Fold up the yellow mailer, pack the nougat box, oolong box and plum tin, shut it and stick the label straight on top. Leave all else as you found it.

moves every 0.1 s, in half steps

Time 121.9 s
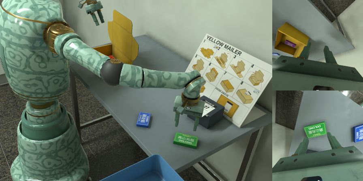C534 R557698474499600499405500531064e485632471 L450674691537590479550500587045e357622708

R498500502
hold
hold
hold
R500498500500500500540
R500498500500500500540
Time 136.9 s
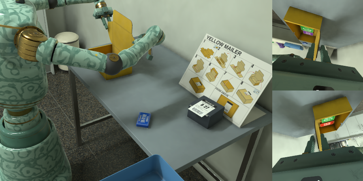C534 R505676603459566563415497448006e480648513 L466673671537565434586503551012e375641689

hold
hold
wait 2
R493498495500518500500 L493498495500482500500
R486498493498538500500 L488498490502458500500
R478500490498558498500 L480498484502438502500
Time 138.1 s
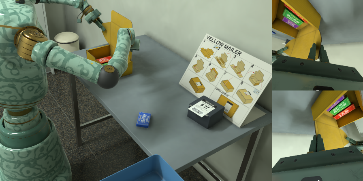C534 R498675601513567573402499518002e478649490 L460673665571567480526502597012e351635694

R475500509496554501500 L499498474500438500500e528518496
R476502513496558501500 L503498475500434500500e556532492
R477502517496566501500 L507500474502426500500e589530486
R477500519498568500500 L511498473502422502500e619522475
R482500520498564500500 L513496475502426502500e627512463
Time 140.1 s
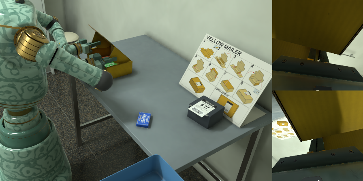C534 R479687601588497547453495588002e470670517 L453686648577499564437515576012e376671676

L480500484500500500540
L463500469500500500540e472540483
L453498463500500500540e465550477
L453498471500502502540e460538484
R502500500498502500500 L446496513511510512540e437486532
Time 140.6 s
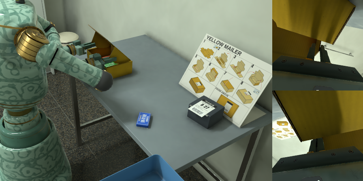C534 R479687601588497547453495588002e470671517 L444686642577500563437515577033e370679672

L441494561521520524540
R500502502 L449490586528524537540
L467484585534522544540
L497478566537518550513e458380552
L525474550540514555500
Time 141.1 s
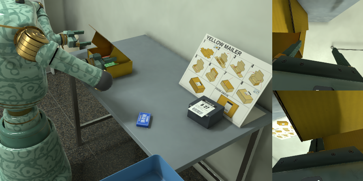C534 R479687601588497547453496588002e470671517 L434683660586513549455474586105e352651691

L540472543542510557500
L542472542542510557500
L540472543542510557500e520436508
L540470543542512557500e526436505
L539468539540514557500e527436503
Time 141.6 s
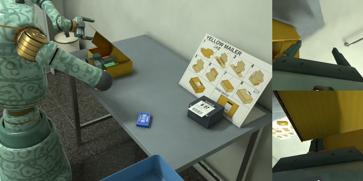C534 R479688601588497547453496588002e470671517 L443676670579534550485431571105e355633694

L538466533533516559500e528436498
L531458512510518559500e523428495
L522452489486522558500e514422491
L517446472469524558500
L514446460463524557500
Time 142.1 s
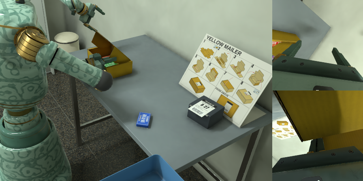C534 R479688601588497547453496588002e470671517 L452664673559571538540433563105e360614692

L518448441465526556500
L525452423471528557500
L529458406479532557500
L533466395487532556500
L541484391491524543500
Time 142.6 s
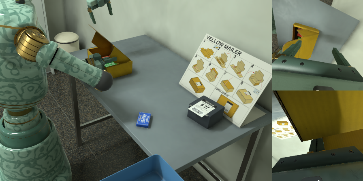C534 R479688601588497547453496588002e470671517 L459652652520598508580479557105e383598680

L542502399493516526500
L528510437496508511500
hold
hold
hold
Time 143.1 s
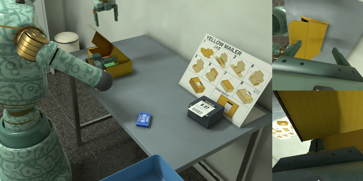C534 R479688601588497547453496588002e470671517 L465652638508600504586491551105e396596670

hold
hold
L500500500
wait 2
L491524494499498506500
L481548488496498511500
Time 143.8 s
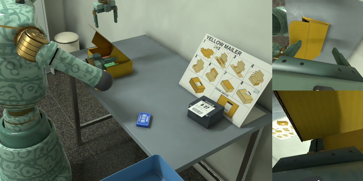C534 R479688601588497547453496588002e470671517 L464654638507600504585492551105e397597670

L476560483490498519500
L474558483485500526500
L479564486482500530500
R502498500 L484566491480500531500
L496564499482500530500
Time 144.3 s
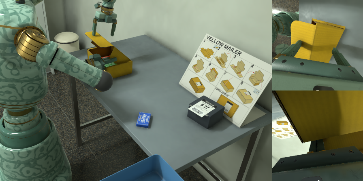C534 R478688601588496547453496588002e470671517 L459671634480597487583523551105e403607669

L507564505483500528500
L521562512488500521500
L526556517494500511500e532566475
L517536513499500504500e518548486
hold
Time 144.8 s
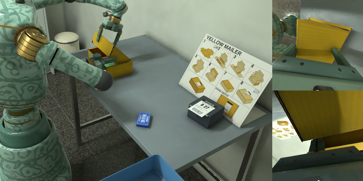C534 R479688601588498547453496588002e470670517 L463682636466592479578540548106e412621662

L502506502
hold
R498500500498500500514
hold
hold
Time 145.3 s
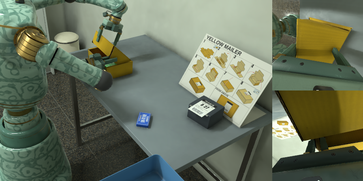C534 R479688601588498547453497588016e470670517 L463682636466592480579539548106e412622662

R500500500
R497500496
R476500485
R452500473
R440500468500498500500
R447498462500498498500 L500506502502500498500
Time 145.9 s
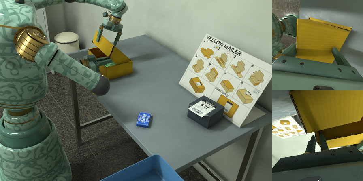C534 R470688597588498547453497588016e466676514 L463682636467592480579539548106e412622663

R490484443486496493500 L498508500504500491500
R537468423473494487500 L495514497511500483500
R566462413466494485500 L491520496516498478500
R571464410466496483500e544390399 L489522496517498474500
R573470411465496481500e531382402 L489526496517500472500
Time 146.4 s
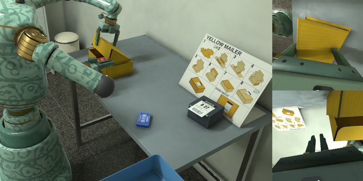C534 R478681577586500552449521584016e474660493 L462685635482598489583521551106e406620669

R573478419467496480500e512390410 L491526498515500474500
R549488449481498488500e502432442 L493516497509500484500
R519496482493500495500
R504500499 L498504500
hold
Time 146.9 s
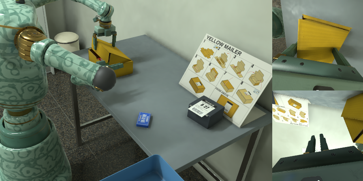C534 R488678566584500554450539578016e476645481 L461688635495600497585506552106e402620673

R507498494498500498500 L500504502500500500500
R537498470488500490500e483478448 L500510500505502493500
R571494440476498483500e458466405 L500518500509502486500
R586494421471496477500e439464386 L495516495
R587494418468494476500e431472396 L488512492
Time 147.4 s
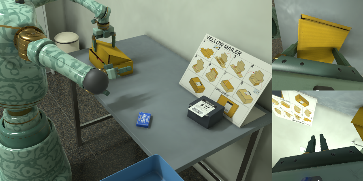C534 R501677555584499555455555571016e468639465 L461690635502600501586498552106e401620674

R586496421468494476500e430480410 L484512491497500505500
R585496419469494478500e442480437 L481512490496500509500
R585496419469494478500 L484514491494500509500
R586496421469496478500 L487512495494502509500
R586496421469496478500 L486484501
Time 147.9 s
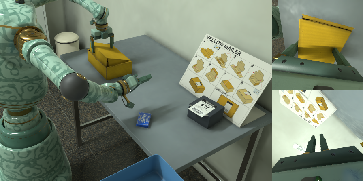C534 R524676534580498559466581548016e454634449 L458691633500600500586500552106e401621675

R586494421469496478500 L483454508491500504500
R584494421469496478500 L483438526465500477500
R583496419468494476500 L484440542441502453500
R584494423468494476500 L509464551455500460500
R584498423469496478500 L535496542
